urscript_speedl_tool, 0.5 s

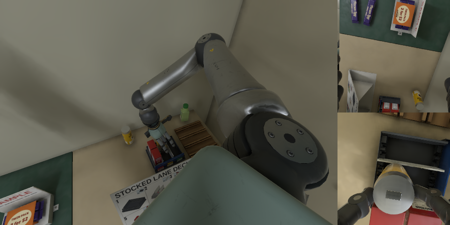R -43 656 414, 16 98 14, 65 0 -76, 43, tips 0 -31 145, 23 78 144, 0 29 146, -23 78 145. L -517 283 86, 0 100 0, -51 0 86, 126, tips 0 76 145, 23 -74 147, 0 -74 147, -23 -74 147. Base. Head -46 47. Camera 800, 0 74 68, 100 0 0

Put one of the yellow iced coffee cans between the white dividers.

speedl(in_tool([0.000, 0.000, 0.001, 0.00, 0.00, 0.00]), a=5) # right
rq_move(153) # right
set_thumb([0.000, -0.046, 0.010]) # right
set_index([0.000, 0.004, -0.002]) # right
set_middle([0.000, 0.063, 0.019]) # right
set_ring([0.000, 0.005, -0.002]) # right
speedl(in_tool([0.000, 0.001, 0.000, 0.00, 0.00, 0.00]), a=5) # left
rq_move(0) # left
set_thumb([0.000, 0.000, 0.000]) # left
set_index([0.000, 0.000, 0.000]) # left
set_middle([0.000, 0.000, 0.000]) # left
set_ring([0.000, 0.000, 0.000]) # left
set_base([0.000, 0.000, 0.000])
set_head([0.00, 0.00])
